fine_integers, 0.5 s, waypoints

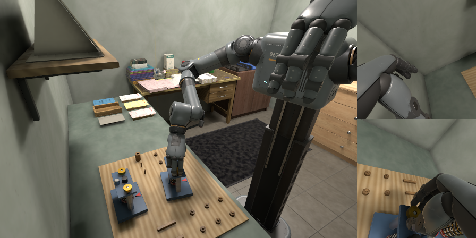R 545 -142 146, 1 1 -100, 76 65 1, 22, tips 16 28 124, 25 67 125, 6 66 125, -13 40 66. L 580 180 586, 0 0 -100, -100 -1 0, 96, tips 17 13 122, 29 -106 123, 6 -107 125, -18 -107 121. Base. Camera 917 281 674, -57 -66 -48, -76 65 1
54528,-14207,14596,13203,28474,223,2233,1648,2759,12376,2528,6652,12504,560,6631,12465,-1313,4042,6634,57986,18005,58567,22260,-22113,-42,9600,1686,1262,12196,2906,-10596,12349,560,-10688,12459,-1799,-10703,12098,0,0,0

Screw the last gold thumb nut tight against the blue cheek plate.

54250,-14353,14594,17748,25905,102,414,2248,6859,10376,2328,4452,11604,560,4473,11501,-1318,4047,6110,57977,17996,58572,22261,-22114,-43,9600,1684,1262,12196,2906,-10596,12349,560,-10688,12460,-1799,-10704,12098,-6,0,1
